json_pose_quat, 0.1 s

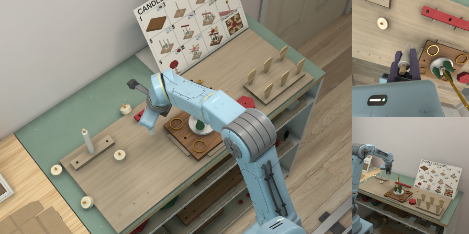R 587 33 174, 31 16 -94, 46 -89 1, 16. Base. Camera -111 452 1400, 44 -32 -84, -65 -76 -5
{"arm": {"position": [0.587, 0.033, 0.174], "rotation": [0.039, -0.956, -0.236, -0.173], "gripper": 0.016}, "base": [0.000, 0.000, 0.000]}

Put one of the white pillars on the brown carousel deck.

{"arm": {"position": [0.546, -0.014, 0.177], "rotation": [0.038, -0.958, -0.227, -0.173], "gripper": 0.000}}
